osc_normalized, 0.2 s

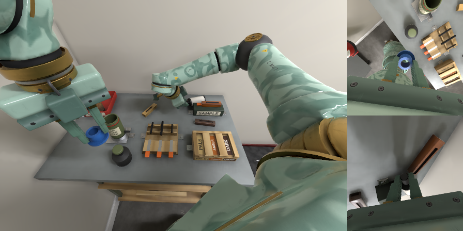R 511 -383 31, 3 -62 -79, 91 -32 28, 17. L 381 -8 238, 0 0 -100, 5 -100 0, 29. Base. Head -37 47. Camera 161 -48 450, 55 -41 -73, -60 -80 0

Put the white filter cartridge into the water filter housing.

[-0.012, -0.026, 0.081, 0.169, -0.061, 0.001, 1.00, 0.000, 0.000, 0.000, 0.000, 0.000, 0.000, 1.00, 0.000, 0.000, 0.000, 0.000, 0.000]
